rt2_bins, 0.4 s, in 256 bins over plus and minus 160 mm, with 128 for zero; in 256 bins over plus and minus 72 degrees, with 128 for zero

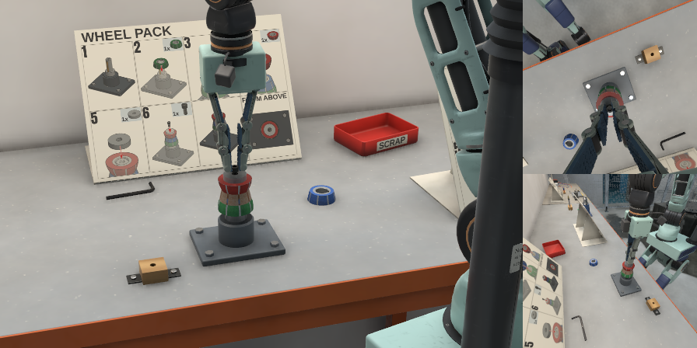R 498 148 162, 1 0 -100, 32 95 0, 11. Camera -646 710 734, 80 -43 -43, -47 -88 -1

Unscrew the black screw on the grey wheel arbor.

0 128 128 128 128 128 138 255
